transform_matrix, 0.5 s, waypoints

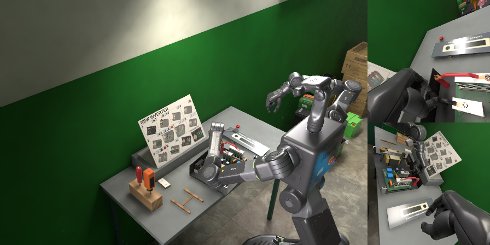R 369 -299 272, 0 0 -100, 71 71 0, 7, tips 15 31 124, 15 62 125, 6 43 74, -10 40 66, -21 39 60. L 515 14 109, 0 0 -100, -68 73 0, 6, tips 22 -32 123, 16 -63 125, 7 -45 63, -10 -43 56, -22 -42 51. Base. Camera -477 1252 1375, 59 -57 -57, -70 -71 -1
right matrix: -0.708 0.706 -0.003 0.369 0.706 0.708 -0.001 -0.299 0.002 -0.003 -1.000 0.272; gripper: 0.007; thumb: 0.015 0.031 0.124; index: 0.015 0.062 0.125; middle: 0.006 0.043 0.074; ring: -0.010 0.040 0.066; little: -0.021 0.039 0.060
left matrix: -0.729 -0.685 0.001 0.515 -0.685 0.729 -0.002 0.014 0.001 -0.002 -1.000 0.109; gripper: 0.006; thumb: 0.022 -0.032 0.123; index: 0.016 -0.063 0.125; middle: 0.007 -0.045 0.063; ring: -0.010 -0.043 0.056; little: -0.022 -0.042 0.051
base: 0.000 0.000 0.000

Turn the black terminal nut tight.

right matrix: -0.708 0.706 -0.003 0.368 0.706 0.708 -0.001 -0.299 0.002 -0.003 -1.000 0.272; index: 0.015 0.063 0.125; middle: 0.006 0.044 0.074; ring: -0.010 0.041 0.065
left matrix: -0.776 -0.631 0.004 0.513 -0.631 0.776 -0.006 0.013 0.001 -0.007 -1.000 0.108; gripper: 0.000; thumb: 0.016 -0.072 0.102; index: 0.024 -0.020 0.098; ring: -0.010 -0.043 0.055
base: 0.000 0.000 -0.001
